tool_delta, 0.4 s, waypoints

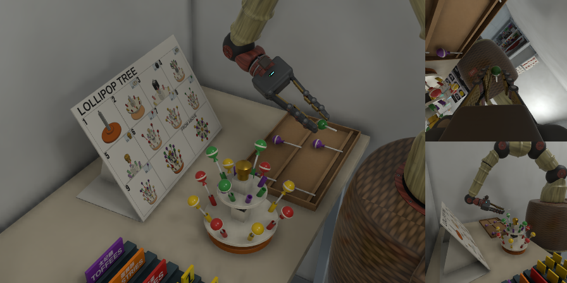R 247 623 943, 65 36 -67, 73 -54 42, 26. Base. Camera 788, 0 59 81, 100 0 0

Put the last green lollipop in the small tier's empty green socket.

R452481513504465539495 B500500500
